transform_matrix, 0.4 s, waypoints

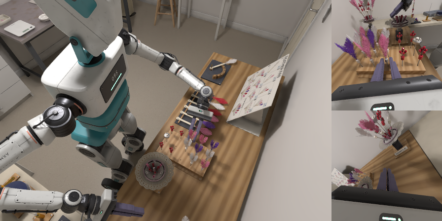R 376 -398 136, 84 20 -50, -30 -59 -75, 4. L 495 5 69, -8 -88 -47, -100 10 0, 20. Base. Camera 516 -488 1006, -18 55 -82, 96 29 -1
right matrix: 0.440 -0.304 0.845 0.376 -0.783 -0.590 0.196 -0.398 0.439 -0.748 -0.498 0.136; gripper: 0.004
left matrix: -0.048 -0.995 -0.082 0.495 -0.464 0.095 -0.881 0.005 0.885 -0.004 -0.466 0.069; gripper: 0.020
base: 0.000 0.000 0.000

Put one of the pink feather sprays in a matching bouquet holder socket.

right gripper: 0.007
left matrix: -0.043 -0.995 -0.091 0.496 -0.468 0.101 -0.878 0.005 0.883 0.005 -0.470 0.071; gripper: 0.009
